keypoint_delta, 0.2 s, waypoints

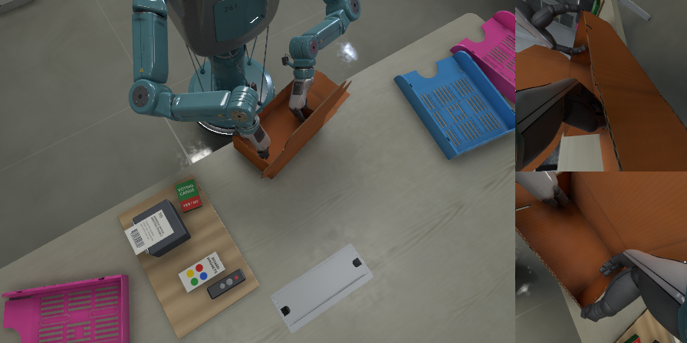R -30 914 416, -42 89 20, 75 46 -48, 78, tips 15 2 124, 21 94 125, 6 95 125. L 160 976 542, 40 89 -23, 42 5 90, 0, tips 13 -39 124, 19 -50 124, 3 -52 125. Base. Camera 1744, 0 94 33, 100 0 0

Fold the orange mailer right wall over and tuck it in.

R505502493498498494492497503t500502500i500497500m498498500 L502515499500502507500503507t506470486i501516492m501510495 B500500500
